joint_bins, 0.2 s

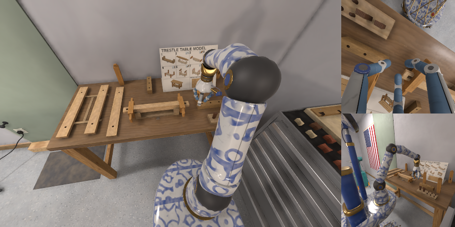R joints 21 20 10 96 -3 64 -100, 501 -106 129, 0 0 -100, 1 100 0, 35, tips 0 -27 146, 22 12 146, -22 12 146. Torso joints 474. Base. Camera 16 140 643, 63 -9 -77, -14 -99 0

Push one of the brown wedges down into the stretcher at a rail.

143 126 123 133 130 124 109 28 128 133 127 122 125 126 134 125 126 128 128 128 128
